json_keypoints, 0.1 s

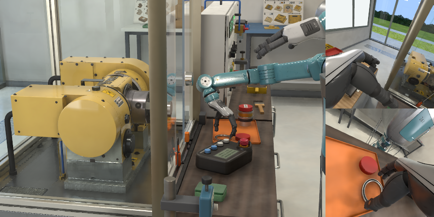R 478 -370 40, 0 0 -100, -73 68 0, 74, tips 15 3 125, 21 92 126, 4 92 125. L 401 333 519, 44 -67 -60, -82 -57 4, 96, tips 15 12 123, 21 -106 124, 4 -106 125. Base. Camera 628 1638 750, 5 -96 -29, -100 -5 -1
{"right": {"points": [477.9, -369.7, 160.0, 512.1, -401.9, 39.9, 443.1, -337.7, 40.0], "thumb": [15.5, 2.6, 125.1], "index": [21.2, 91.6, 126.1], "middle": [3.9, 92.2, 125.3]}, "left": {"points": [348.3, 413.1, 591.0, 353.1, 299.7, 521.0, 448.4, 365.7, 516.9], "thumb": [15.1, 11.9, 123.1], "index": [21.2, -105.6, 124.3], "middle": [4.1, -106.2, 125.3]}, "base": [0.0, 0.0, 0.000]}

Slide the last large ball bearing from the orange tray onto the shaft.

{"right": {"points": [477.7, -369.6, 143.0, 508.0, -398.0, 23.0, 447.3, -341.5, 22.9], "thumb": [15.5, 14.6, 125.1], "index": [21.2, 83.6, 126.1], "middle": [3.9, 88.2, 125.3]}, "left": {"points": [348.2, 413.2, 591.0, 353.0, 299.9, 521.1, 448.3, 365.8, 516.9]}, "base": [0.0, -0.1, 0.000]}
